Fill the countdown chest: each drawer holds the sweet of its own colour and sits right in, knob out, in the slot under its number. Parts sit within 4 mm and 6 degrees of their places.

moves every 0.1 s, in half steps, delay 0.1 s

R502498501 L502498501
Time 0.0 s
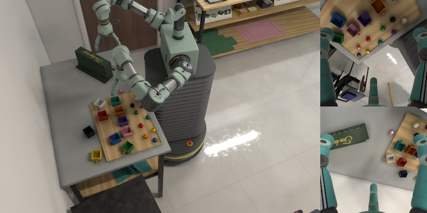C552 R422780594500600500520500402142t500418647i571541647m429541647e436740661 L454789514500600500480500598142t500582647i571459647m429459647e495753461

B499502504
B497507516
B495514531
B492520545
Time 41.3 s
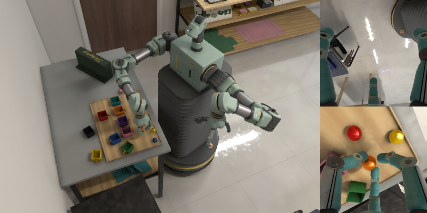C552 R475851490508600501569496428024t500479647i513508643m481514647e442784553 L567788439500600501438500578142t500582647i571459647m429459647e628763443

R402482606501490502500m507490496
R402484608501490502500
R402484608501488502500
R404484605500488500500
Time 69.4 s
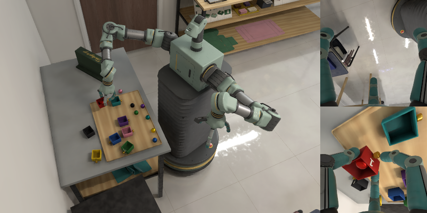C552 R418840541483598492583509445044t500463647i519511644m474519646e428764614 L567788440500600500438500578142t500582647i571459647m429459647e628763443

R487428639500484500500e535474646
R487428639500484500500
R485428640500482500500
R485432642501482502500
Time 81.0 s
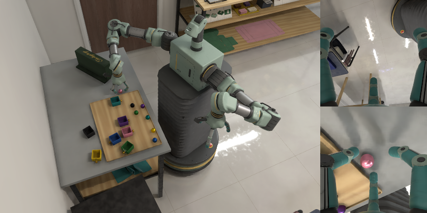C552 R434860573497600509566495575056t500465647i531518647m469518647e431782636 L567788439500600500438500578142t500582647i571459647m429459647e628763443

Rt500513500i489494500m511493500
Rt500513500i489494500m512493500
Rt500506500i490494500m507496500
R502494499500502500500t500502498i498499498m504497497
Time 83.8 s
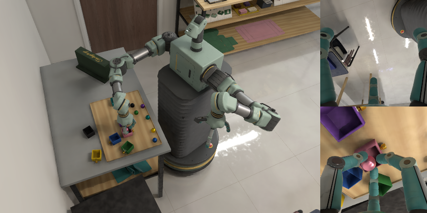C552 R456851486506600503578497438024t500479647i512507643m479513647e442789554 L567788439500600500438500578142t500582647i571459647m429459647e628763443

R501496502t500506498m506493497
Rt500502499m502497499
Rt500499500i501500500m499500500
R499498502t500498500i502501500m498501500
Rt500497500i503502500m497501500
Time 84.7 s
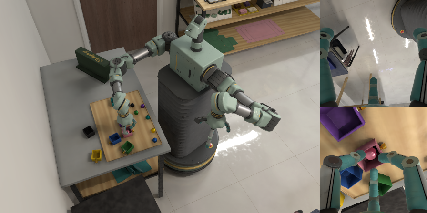C552 R455851486506600502578497438043t500469647i521512645m472517647e442789554 L567788439500600500438500578142t500582647i571459647m429459647e628764443

Rt500476500i526515502m479511500
Ri518511501m486507500
hold
hold
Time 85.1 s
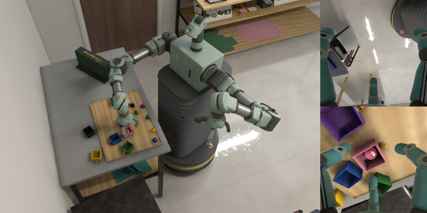C552 R455851486506600502578497438097t500443647i548528647m451528647e442789554 L567788439500600500438500578142t500582647i571459647m429459647e628764443

R488494495498492507500t500497500i504502500m497502500
R475492486495484512500t500497500
R462488476491474519500
R454486470488468522500
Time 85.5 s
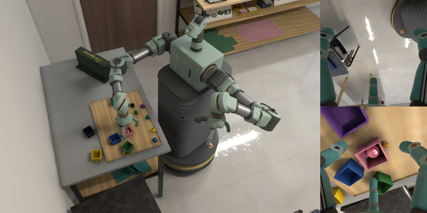C552 R453850484502600501582499442105t500439647i552530647m448530647e442787553 L567788439500600500438500578142t500582647i571459647m429459647e628764443

R454486472486468523500
R460492478487474520500
R475504486491484513500
R488514495
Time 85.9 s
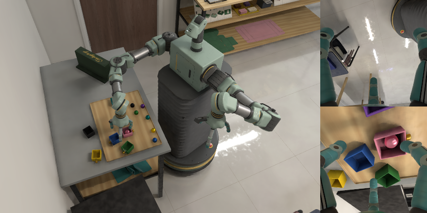C552 R444849479489599493591507458106t500439647i552530647m447530647e442785553 L567788439500600500438500578142t500582647i571459647m429459647e628763443

R498520501
R501518502
R501512502
R498504501
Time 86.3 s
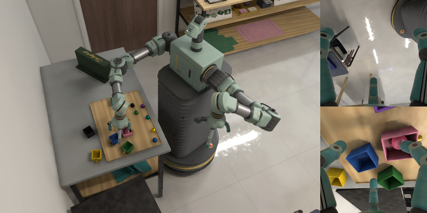C552 R444852478488599492591508460106t500439647i552530647m447530647e443788553 L567788439500600500438500578142t500582647i571459647m429459647e628764443

R496500499
R495500497
hold
R498496501i499500500
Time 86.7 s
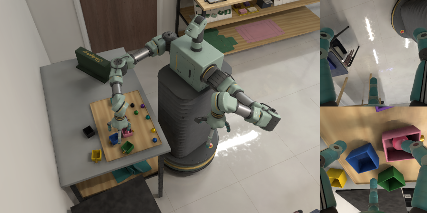C552 R443852477488599492591507460107t500439647i554531647m447530647e443788552 L567788439500600500438500578142t500582647i571459647m429459647e628764443

R501486502
R503476503
R511470509500504500500
R521474515501508498500
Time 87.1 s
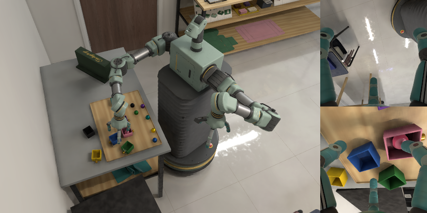C552 R443850477488599492591508459106t500439647i553531647m447530647e443786552 L567788439500600500438500578142t500582647i571459647m429459647e628763443

R533486521503514495500
R541496527504516493500
R549502531504520493500
R551504533504522493500
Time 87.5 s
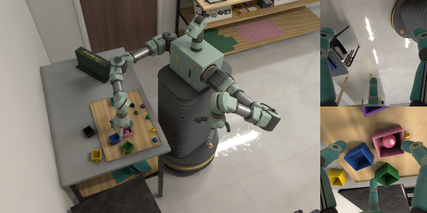C552 R449848481490599494588506452106t500439647i553531647m447530647e442785554 L567788439500600500438500578142t500582647i571459647m429459647e628764443

R553504532504522493500
R551506531504520491500
R543504525504516493500
R533502521502512493500
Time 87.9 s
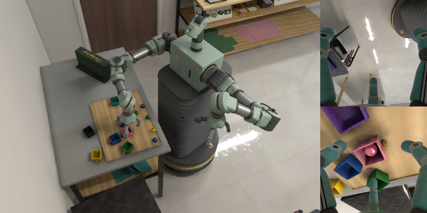C552 R458850486495600498581503441106t500439647i553531647m447530647e441787555 L567788439500600500438500578142t500582647i571459647m429459647e628764443

R519500513
R509498508501504498500
R501498504
hold
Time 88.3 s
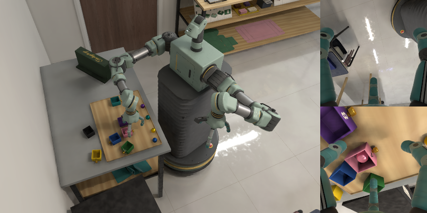C552 R462850488497600499578502437106t500439647i553531647m447530647e441788555 L567788439500600500438500578142t500582647i571459647m429459647e628763443

hold
R503514503496498509500t500508500i493496500m506497500
R503530503492498517500t500512500i490494500m509495500
R506538505491500519500i490494500m509495500
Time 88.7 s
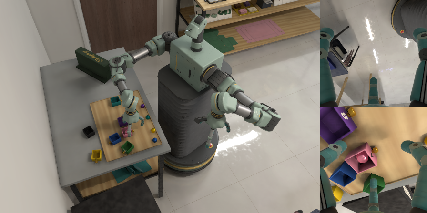C552 R462852488494600498578504438099t500443647i550529647m450529647e441789555 L567788439500600500438500578142t500582647i571459647m429459647e628763443

R503532503492500517500t500506500i490494500m509495500
R501520504495500512500t500503500i490494500m510494500
Rt500504500i490494500m510494500
R501502502499500502500t500509500i490494500m510494500
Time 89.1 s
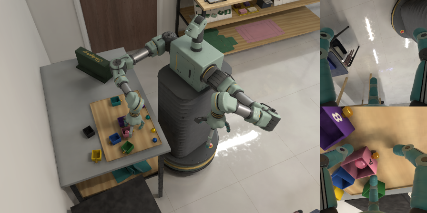C552 R462857488484599494577509437075t500452647i538522647m462522647e441792555 L567788439500600500438500578142t500582647i571459647m429459647e628763443

Rt500512500i489494500m511494500
Rt500512500i491494500m510494500
Rt500513500i495497500m506497500
Rt500502499i498499499m504497498
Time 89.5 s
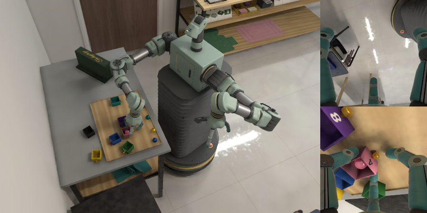C552 R462857488484598494577509437052t500462647i526515647m471518648e442792555 L567788439500600500438500578142t500582647i571459647m429459647e628763443

Rt500504498i495497498m508493497
Rt500505497i494496497m510490495
R501494504t500507498m508492497
R501472504t500509498i496498499m508491497
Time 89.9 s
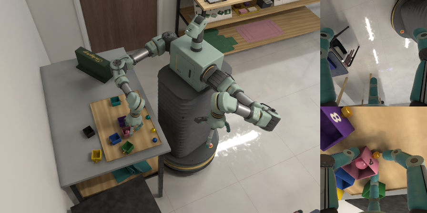C552 R462858488484598494577509437046t500462647i521512645m474518646e442792555 L567788439500600500438500578142t500582647i571459647m429459647e628763443

R498444509m507491497
R492412529498496501500
R486398560500494500500m506490497
R480408595500490500500
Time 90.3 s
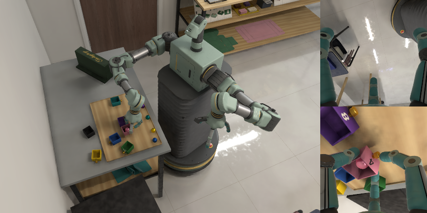C552 R461847491484598493578509438044t500463647i518511644m474518646e438783559 L567788439500600501438500578142t500582647i571459647m429459647e628763443

R473432622500488500500
R470452640501486502500m506489497
R468460645501484502500
R468464647501484502500
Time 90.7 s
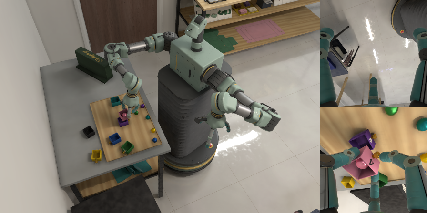C552 R456835512483598491583509444044t500463647i518511644m474518646e429776581 L567788440500600500438500578142t500582647i571459647m429459647e628764443

R468466645500484500500
R466466646500484500500m505488497
R461464645500484500500
R457464644501484502500
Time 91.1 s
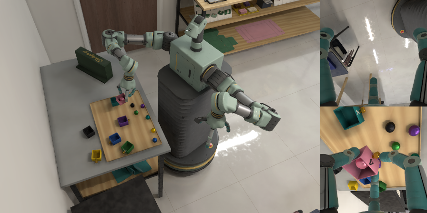C552 R450829538484598489588509453044t500463647i518511644m474518647e426773610 L567788439500600501438500578142t500582647i571459647m429459647e628764443

R454464641501484502500
R456466640501484502500
R461466643500486500500
R463468644500486500500
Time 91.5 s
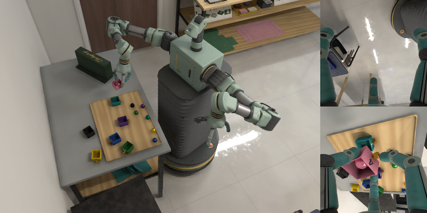C552 R441823563484598487592510462044t500463647i518511644m473517647e434772642 L567788440500600500438500578142t500582647i571459647m429459647e628764443

R468468645500486500500
R472474646501486502500
R474478647501486502500
R479486650501488502500
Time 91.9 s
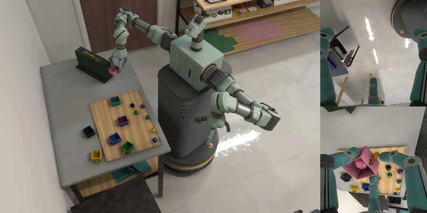C552 R435818589485598485595510470044t500463647i518511644m473517647e451779669 L567788440500600500438500578142t500582647i571459647m429459647e628764443

R481492649500488500500
R481500649501488502500
R478510644501488502500
R479538627501488502500e596536549
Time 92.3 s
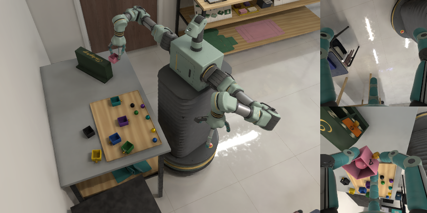C552 R431817616486597483597510478044t500463647i518511644m473517647e472787685 L567788440500600500438500578142t500582647i571459647m429459647e628764443

R482572601501490502500
R487608562501490502500
R491630528501492502500e541534511
R491630496500494500500e513532500
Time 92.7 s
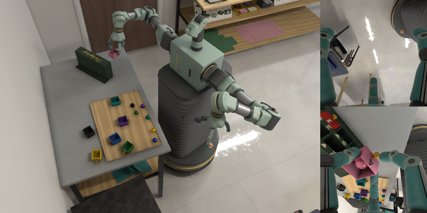C552 R428832633487597482598510484044t500463647i518511644m473517647e485794691 L567788440500600500438500578142t500582647i571459647m429459647e628763443

R485614477501494502500e490524493
R480574466e469508486
R476538461e457500481
R483510472e469496488
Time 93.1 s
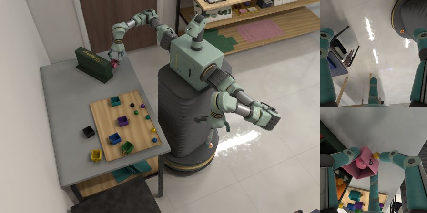C552 R425851629487597482599511487044t500463647i518511644m473517647e481796689 L567788440500600500438500578142t500582647i571459647m429459647e628763443

R492500486
hold
hold
hold
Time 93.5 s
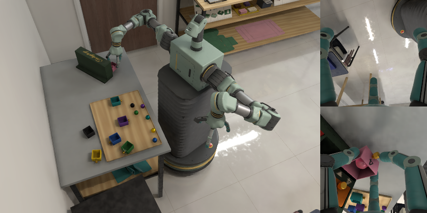C552 R423851626487597482599511487044t500463647i518511644m473517647e479796688 L567788440500600500438500578142t500582647i571459647m429459647e628763443

hold
hold
R502496499
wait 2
R501496496501500498500
R499496490
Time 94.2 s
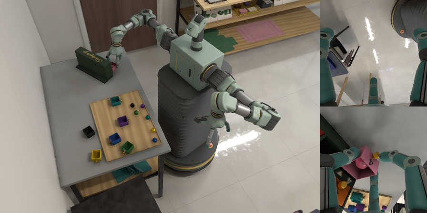C552 R423851626487597482599511487044t500463647i518511644m473517647e479796688 L567788440500600500438500578142t500582647i571459647m429459647e628763443

R497498488
R494498487
R492498486
R489496484
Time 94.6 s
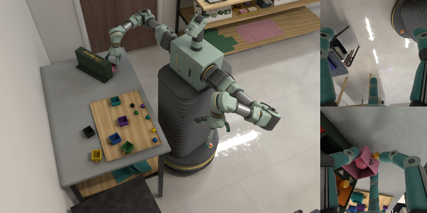C552 R422851623488598482599510487044t500463647i518511644m473517647e475794687 L567788440500600500438500578142t500582647i571459647m429459647e628763443

R489496483
R487496479500500500500
R486498479
R488498481
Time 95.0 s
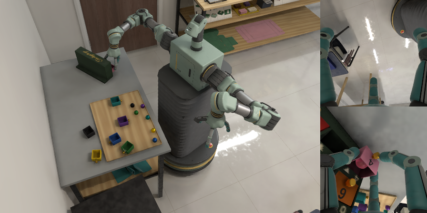C552 R419851620488598482599510487044t500463647i518511644m473517647e471792684 L567788440500600500438500578142t500582647i571459647m429459647e628763443

R492498486
R495496491
R498496494
hold
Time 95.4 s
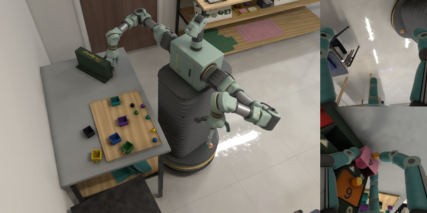C552 R418851618488598482599510487044t500463647i518511644m473517647e469791683 L567788440500600500438500578142t500582647i571459647m429459647e628763443

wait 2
R502498501t500505499m503495499
R503498503t500499500m501500500
Rt500498500i501501500m499501500
R503498503t500497500i503502500m498501500
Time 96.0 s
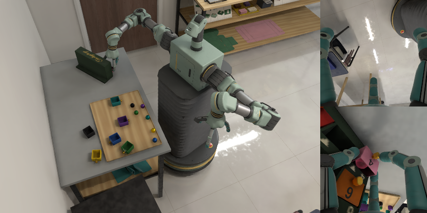C552 R418851618488598482599510487046t500461647i518511644m472518647e469791683 L567788440500600500438500578142t500582647i571459647m429459647e628763443

R504498505499498502500t500497500i504502500m496501500
R507498510495496504500t500493500i512506502m493503500
R513500521490490509500t500496500i514508502
R519500530485486513500t500500499i513507502e567540530
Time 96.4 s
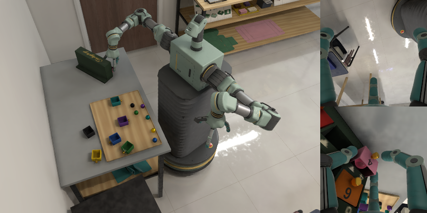C552 R418851619487597480599511489059t500456647i525515645m467520647e472793685 L567788440500600500438500578142t500582647i571459647m429459647e628763443

R521502536481484514500t500503500
R520502534483482511500i504502500
R521500523488482508500i502501500
R526500509495480504500i501501500
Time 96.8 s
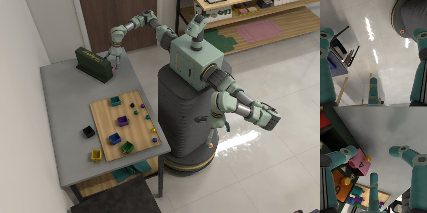C552 R422852624482593469598518497067t500458647i535520646m464521647e485800690 L567788440500600500438500578142t500582647i571459647m429459647e628763443

R527498494498484501500
R525498486500490500500
R513498481
R501498481500498500500
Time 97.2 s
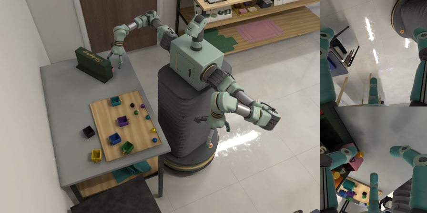C552 R426852623484593466598519506067t500458647i536521646m464521647e487800691 L567788440500600500438500578142t500582647i571459647m429459647e628763443

R492498479
R487498479
R488498481
R489496483e476500490
